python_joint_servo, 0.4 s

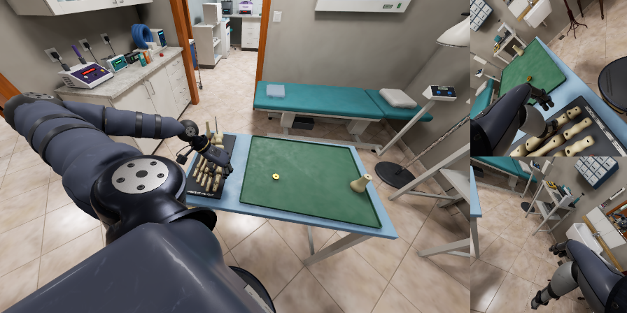R joints 40 124 -41 121 100 -45 23, 383 -493 285, 0 0 -100, 99 -17 0, 96, tips 15 -12 123, 21 106 124, 4 106 125, -13 107 122, -28 104 102. L joints 75 112 -104 126 109 -38 -56, 292 395 70, 0 4 -100, -62 78 3, 25, tips 15 -27 125, 24 -66 125, 6 -67 126, -10 -41 64, -21 -39 58. Torso joints 722. Base. Head 51 48. Camera 100 61 592, 43 52 -74, 77 -63 0
right.servo_j([0.695, 2.163, -0.724, 2.112, 1.749, -0.784, 0.400])
right.gripper.move(0.096)
right.move_thumb(0.015, -0.012, 0.123)
right.move_index(0.021, 0.106, 0.124)
right.move_middle(0.004, 0.106, 0.125)
right.move_ring(-0.013, 0.107, 0.122)
right.move_little(-0.028, 0.104, 0.102)
left.servo_j([1.308, 1.953, -1.809, 2.201, 1.896, -0.668, -0.970])
left.gripper.move(0.025)
left.move_thumb(0.015, -0.027, 0.125)
left.move_index(0.024, -0.066, 0.125)
left.move_middle(0.006, -0.067, 0.126)
left.move_ring(-0.010, -0.041, 0.064)
left.move_little(-0.021, -0.039, 0.058)
torso.move(0.722)
base.move(0.000, 0.000, 0.000)
head.move(0.884, 0.831)

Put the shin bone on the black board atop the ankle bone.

right.servo_j([0.696, 2.163, -0.719, 2.108, 1.755, -0.790, 0.395])
left.servo_j([1.309, 1.744, -1.724, 2.228, 1.646, -0.649, -0.517])
left.move_index(0.024, -0.067, 0.125)
left.move_ring(-0.010, -0.040, 0.065)
left.move_little(-0.021, -0.040, 0.059)
torso.move(0.720)
head.move(0.882, 0.831)
